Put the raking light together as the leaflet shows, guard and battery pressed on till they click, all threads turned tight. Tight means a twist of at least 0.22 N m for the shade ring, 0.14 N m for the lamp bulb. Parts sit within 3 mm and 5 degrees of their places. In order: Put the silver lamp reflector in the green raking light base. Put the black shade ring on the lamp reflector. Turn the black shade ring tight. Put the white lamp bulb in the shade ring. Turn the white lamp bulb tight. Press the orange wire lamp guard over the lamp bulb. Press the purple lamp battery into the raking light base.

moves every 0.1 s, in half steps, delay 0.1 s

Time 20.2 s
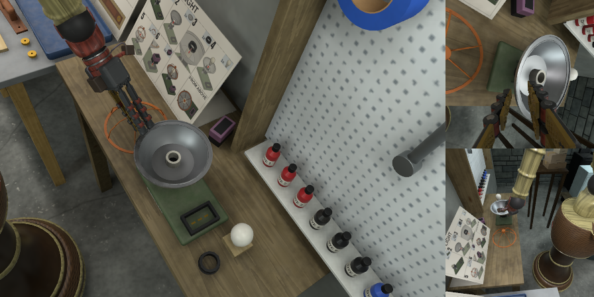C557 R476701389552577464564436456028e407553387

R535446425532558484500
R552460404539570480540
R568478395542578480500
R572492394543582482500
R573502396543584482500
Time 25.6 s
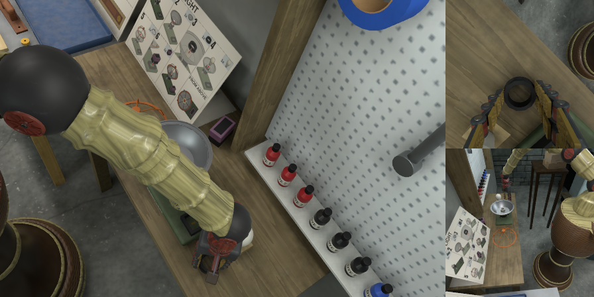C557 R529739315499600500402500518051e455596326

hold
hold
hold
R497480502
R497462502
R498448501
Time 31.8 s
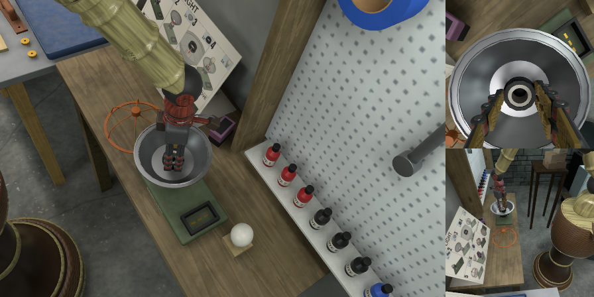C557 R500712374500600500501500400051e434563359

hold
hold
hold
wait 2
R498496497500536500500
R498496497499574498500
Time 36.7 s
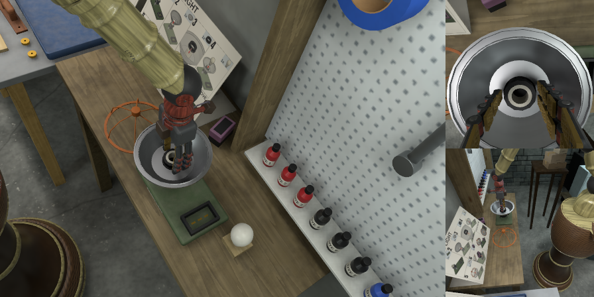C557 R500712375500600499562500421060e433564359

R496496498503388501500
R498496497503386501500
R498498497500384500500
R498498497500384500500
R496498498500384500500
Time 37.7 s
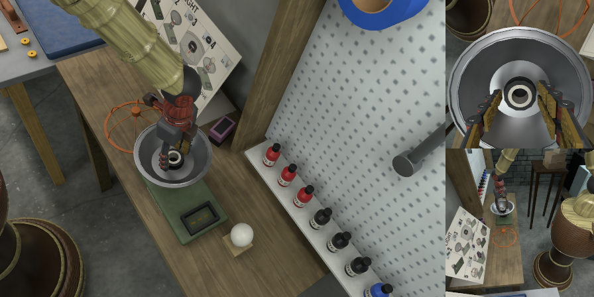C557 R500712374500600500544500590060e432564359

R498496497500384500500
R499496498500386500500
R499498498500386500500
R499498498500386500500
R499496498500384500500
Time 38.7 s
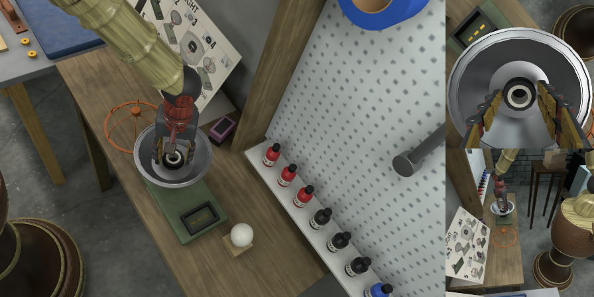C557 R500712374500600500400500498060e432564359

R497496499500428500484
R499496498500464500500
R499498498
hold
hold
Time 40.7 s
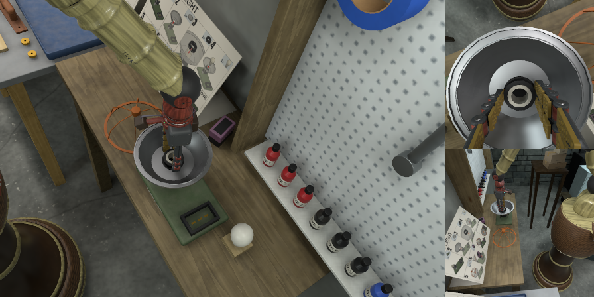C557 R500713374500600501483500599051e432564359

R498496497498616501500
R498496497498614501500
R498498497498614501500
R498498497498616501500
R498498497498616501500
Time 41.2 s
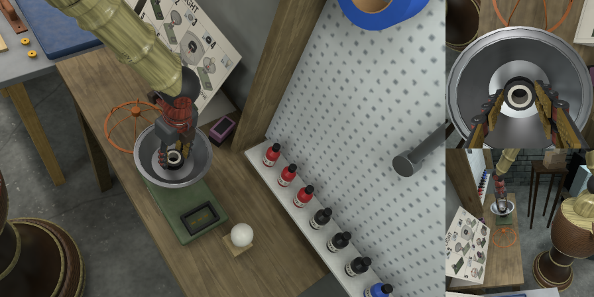C557 R500713374501600501575499566051e432564359

R498498497498616501500
R498498497498614501500
R498498497498614501500
R498498497498616501500
R498498497499616503500
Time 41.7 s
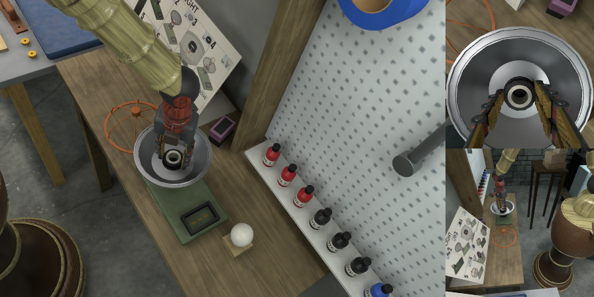C557 R500713374501600500595499470051e432565359

R498498497499610503500
R498498497501598502500
R498498497501572502500
R498496497500536500500
Re525498505
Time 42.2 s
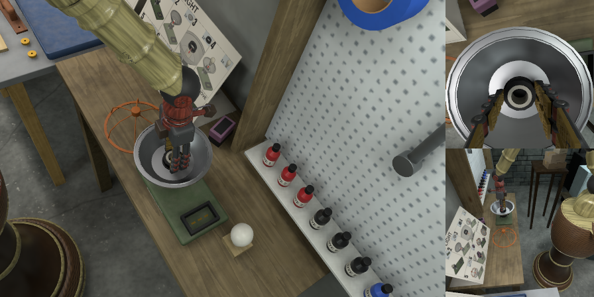C557 R500713374501600500544500410051e432565359

hold
hold
R498496497501500502510
R498496497501500502509
hold
hold
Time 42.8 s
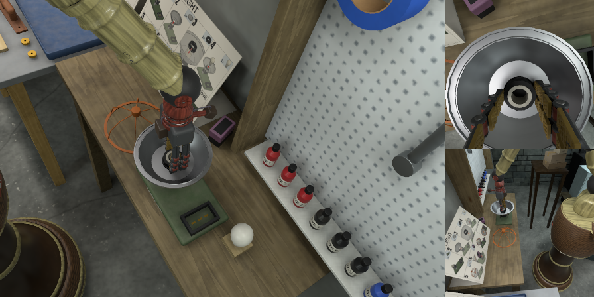C557 R500713374500600500542500409053e432565359

hold
hold
R497498499500482500500
R497498499500448500500
R499498498500416500500
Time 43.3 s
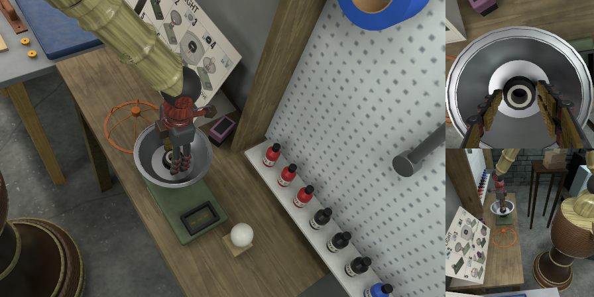C557 R500713374500600500550500413060e432565359

R499496498500398500500
R499496498500390500500
R498496497502386499500
R498496497502384499500
R498496497500384500500
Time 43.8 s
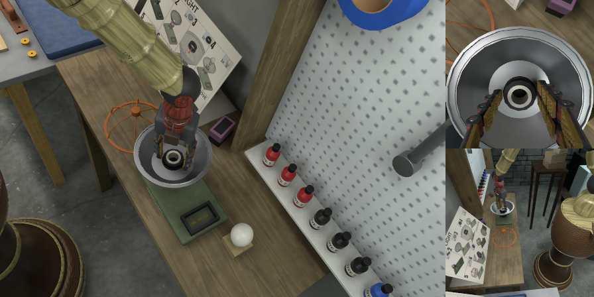C557 R500713374500600500599500489060e432565359

R499496498500384500500
R499496498501384502500
R499496498501386502500
R499496498500386500500
R497498499500384500500
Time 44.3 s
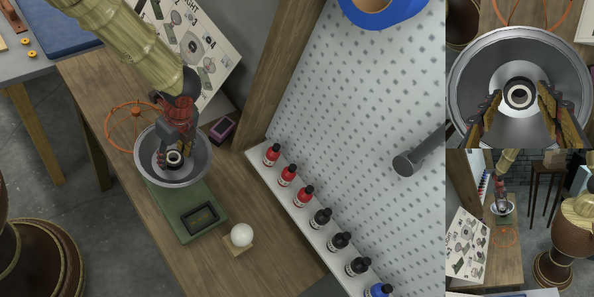C557 R500713374500600500561500579060e432565359

R496496498500384500500
R498496497500386500500
R498496497502386499500
R499498498503384501500
R499498498500384500500
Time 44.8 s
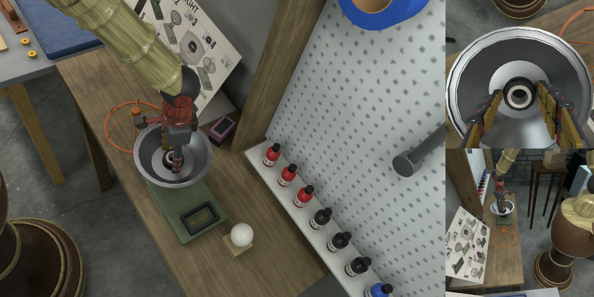C557 R500713374500600500464500593060e431565359

R499498498500386500500
R499496498500386500500
R498496497500384500500
R498496497500384500500
R496496498500392500500
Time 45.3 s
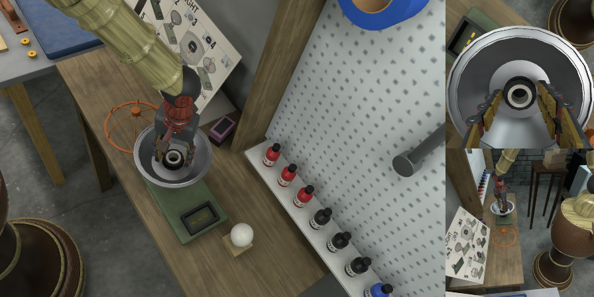C557 R500713374500600500402500518060e432565359

R499496498500402500500
R499498498500428500484
R498498497500464500500
hold
hold
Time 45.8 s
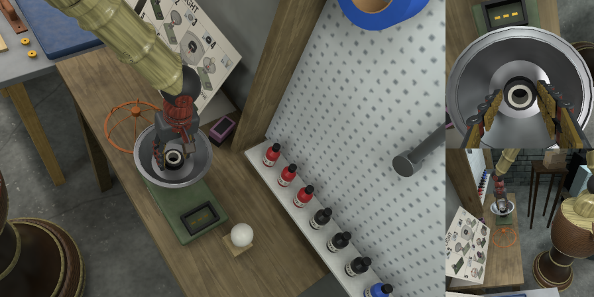C557 R500713374500600499410500457057e432565359

hold
hold
hold
hold
R497496499502518499490
R497496499502552499500
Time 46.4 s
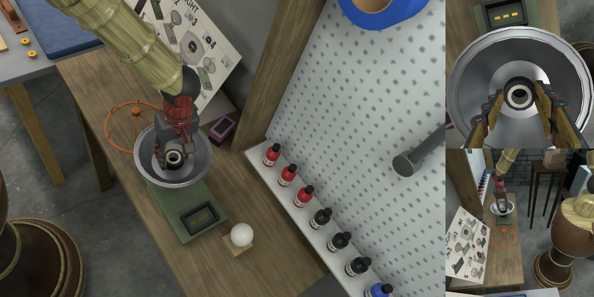C557 R500713374500600499410500457051e431565359

R497496499500582500500
R497498499500602500500
R499498498502612499500
R499498498502616499500
R499498498500616500500
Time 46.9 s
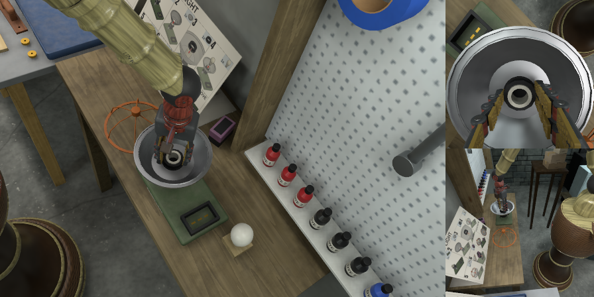C557 R500713374500600500404500527051e432565359

R497498499500616500500
R497498499499616498500
R497498499499614498500
R497498499499614498500
R499498498499616498500
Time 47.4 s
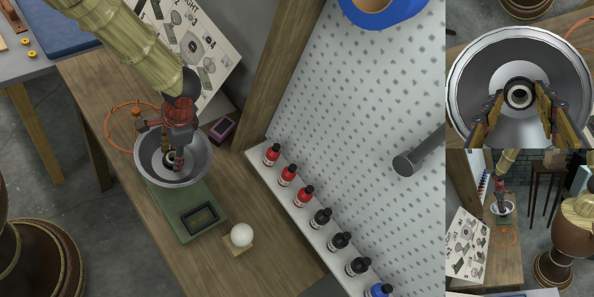C557 R500713374500600500473500596051e432566359

R499498498497616499500
R499498498497616499500
R499498498497614499500
R497498499498614501500
R497498499498616501500
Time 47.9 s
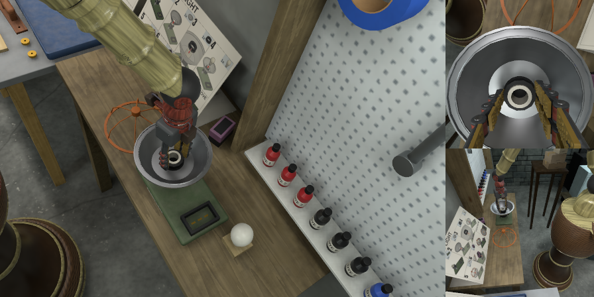C557 R500713374500600501568499573051e431566359

R497498499498616501500
R497498499498616501500
R497498499498616501500
R497498499498616501500
R496498498498614501500
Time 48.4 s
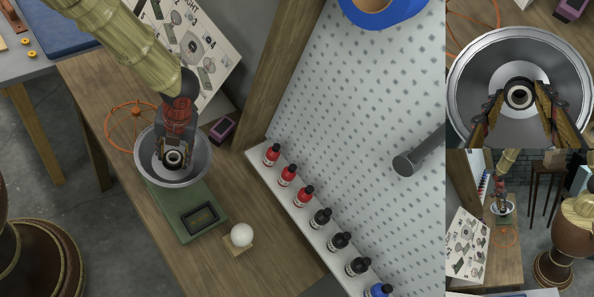C557 R500713374501600500598499479051e431566359

R496498498499608503500
R496498498499598503500
R496498498501572502500
R497498499501536502500
hold
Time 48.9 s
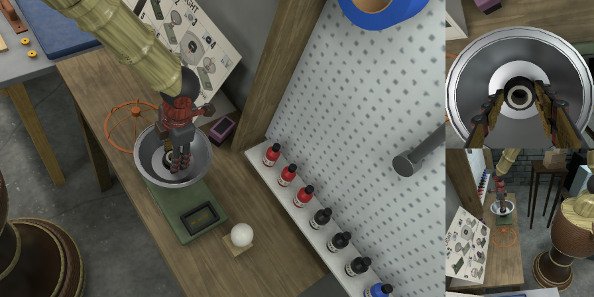C557 R500713374501600500546500411051e431566359

R497498499501502502500
hold
hold
R496498498501500502510
R496498498501500502509
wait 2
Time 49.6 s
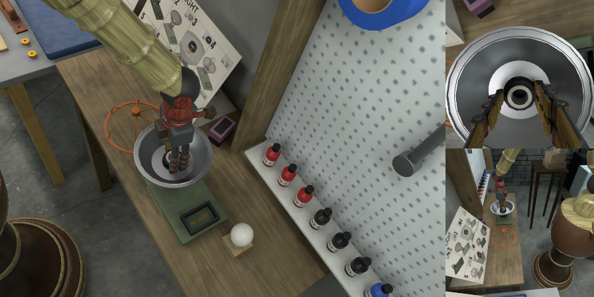C557 R500713374501600500542500409051e431566359

hold
R499496498
hold
hold
R499496498500480500500
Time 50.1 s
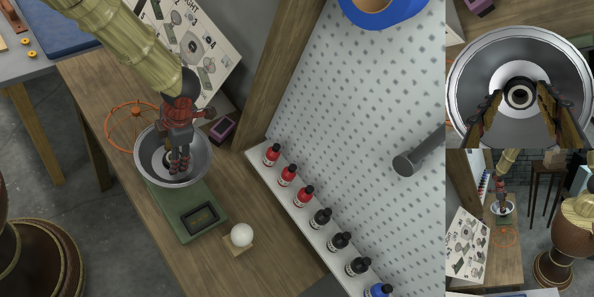C557 R500714374500600500542500409060e431566359

R499496498500444500500
R499496498500410500500
R498498497500390500500
R498498497500380500500
R498496497502376499500
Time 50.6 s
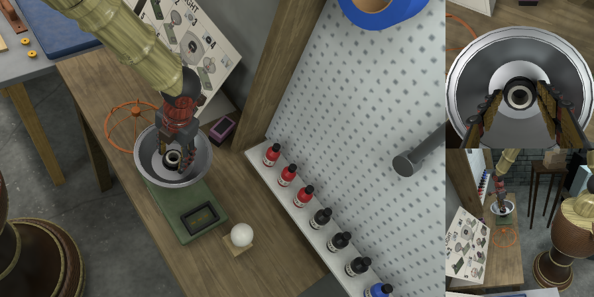C557 R500714374500600500589500454060e431566359

R498496497502376499500
R498496497500376500500
R499496498500376500500
R499496498501376502500
R499498498501376502500
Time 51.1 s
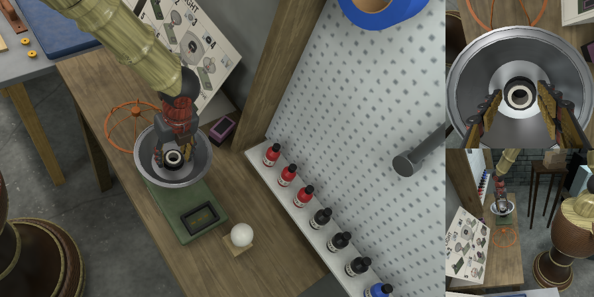C557 R500713374501600500581500558060e431566359

R499498498500376500500
R498496497500376500500
R496496498500376500500
R498496497500376500500
R499498498500376500500
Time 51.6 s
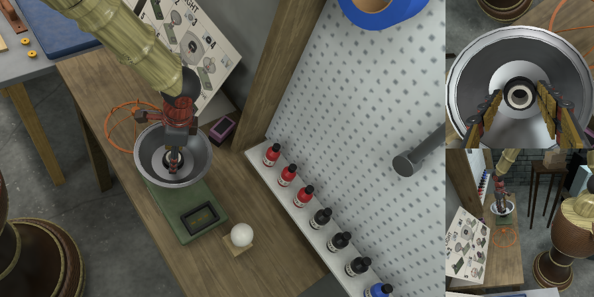C557 R500714374500600500484500599060e431566359

R499496498500376500500
R499496498501376502500
R498496497501384502500
R498498497502396499500
R496498498502424499484
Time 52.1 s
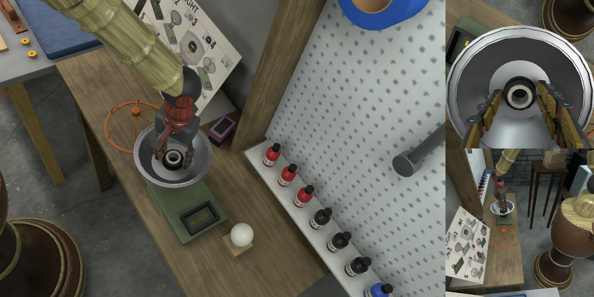C557 R500713374500600500406500534060e431566359

R497496499500460500500
hold
hold
R498498497
hold
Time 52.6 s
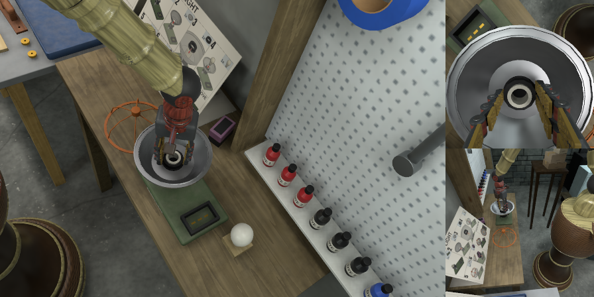C557 R500714375500600500400500508052e431566359

hold
hold
R498498497500518500500
R498498497500550500490
R498498497500580500500
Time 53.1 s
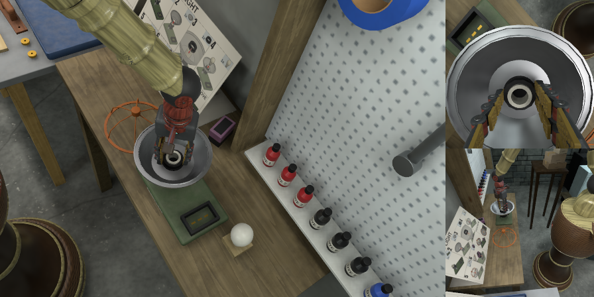C557 R500714375500600500401500517051e431566359

R498498497500598500500
R498498497500606500500
R498498497500610500500
R498498497499610498500
R496498498499610498500
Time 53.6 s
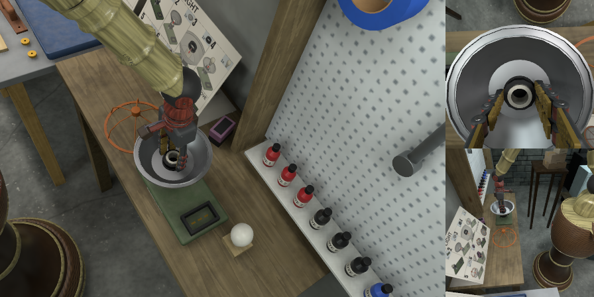C557 R500714374500600500452500588051e431566359

R496498498499610498500
R496498498499610498500
R496498498497610499500
R496498498498610501500
R496498498498610501500
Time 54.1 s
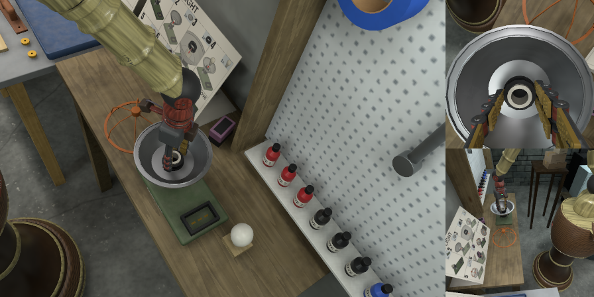C557 R500714374500600501546499589051e431566358

R497498499498610501500
R497498499498610501500
R497498499498610501500
R497498499498604501500
R497498499498594501500
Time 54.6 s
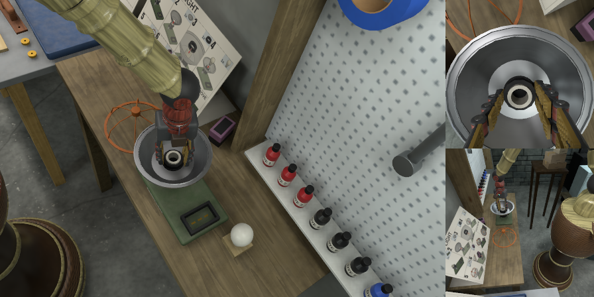C557 R500714374501600501599499512051e431566358

R497498499498582501500
R497498499498570501500
R499498498498556501500
R499498498499544503500
R499498498501534502500
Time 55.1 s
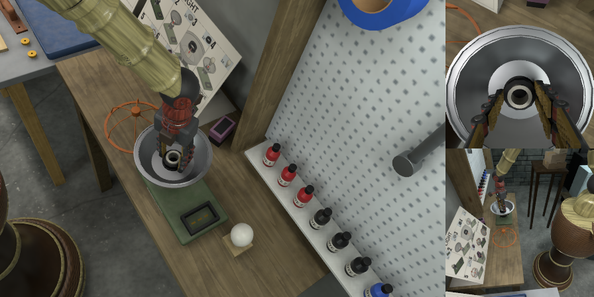C557 R500714374501600500587499451051e431566359

R499498498500526500500
R499498498500518500500
hold
hold
hold
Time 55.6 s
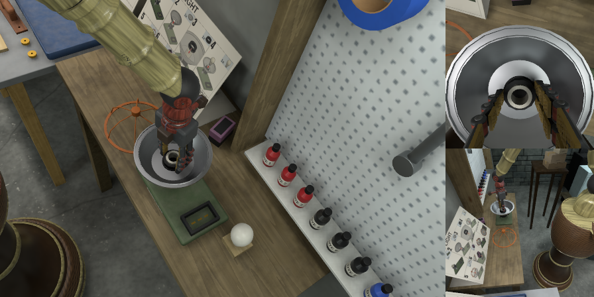C557 R500714374501600500579499438051e431567359

R499498498500504500510
R499498498500504500509
hold
hold
hold
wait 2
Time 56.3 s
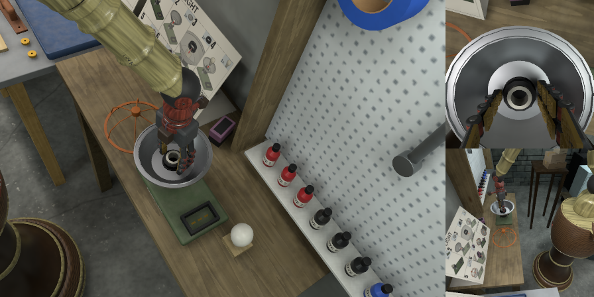C557 R500714374500600500578499437060e431567359

hold
hold
R499478498
R499460498500498500500
R503448493500490500500
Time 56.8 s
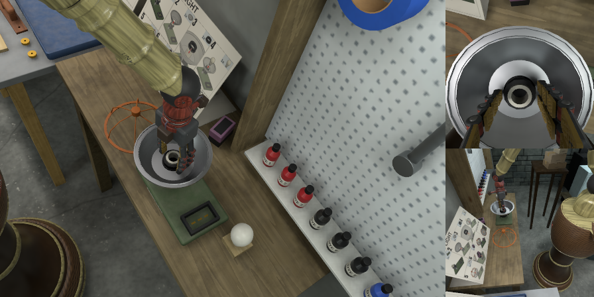C557 R500712374501600500578499437060e431566359

R504452488501476502500
R517452482501454502500
R524456475500432500500
R532462465500416500500
R538466459500406500512
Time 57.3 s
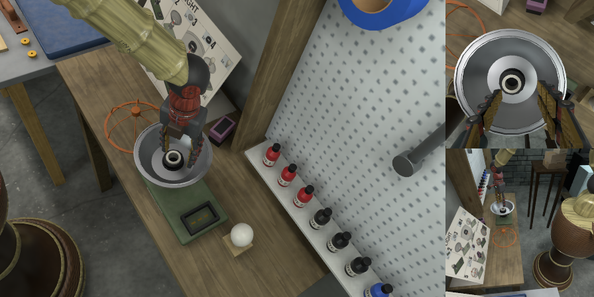C557 R504700371501600500596499470060e427561356

R545472455501402502500
R546482454500400500500
R550490451500402500500
R548496452500402500500
R548500452500402500500
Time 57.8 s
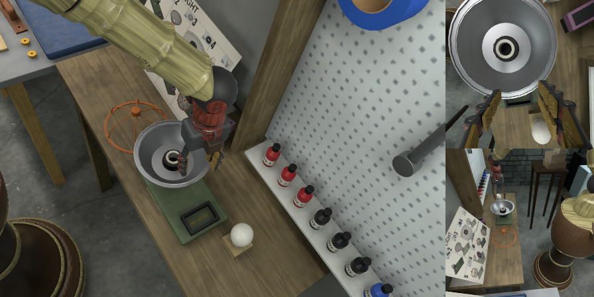C557 R516696359500600500584500554066e431563350

R548504452501400497500
R545508452499400498500
R545510452500402500500
R546510454500402500500
R546514456501402497500
